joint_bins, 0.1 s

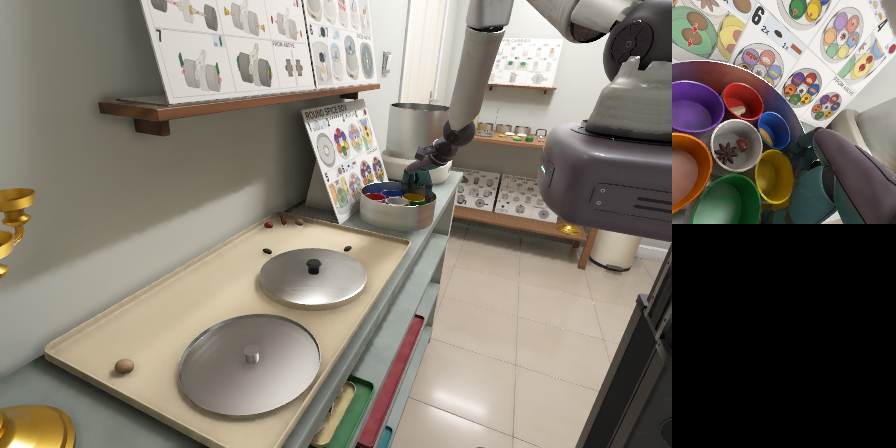R joints 46 65 -9 95 -38 -22 19, 418 -416 44, -6 -12 -99, 88 -47 0, 44, tips 15 6 124, 15 88 126, 6 44 74, -10 40 66, -21 39 59. Torso joints 864. Base. Camera 199 620 400, 38 -84 -40, -90 -43 4

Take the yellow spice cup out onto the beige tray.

128 128 128 128 128 128 128 100 128 133 128 128 120 127 128 128 128 128 128 128 128 128 128 128 128 128 128
